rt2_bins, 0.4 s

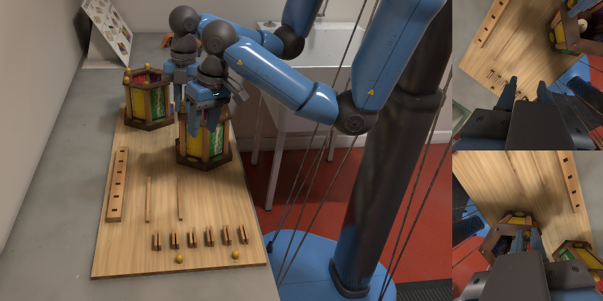R 491 -71 195, 4 13 -99, 97 -25 0, 16. L 452 84 222, 14 -5 -99, -86 -51 -9, 42. Base. Camera 521 884 726, -13 -81 -58, -99 13 4

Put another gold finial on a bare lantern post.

0 128 128 121 128 128 128 255 128 128 128 128 128 128 142 128 128 128
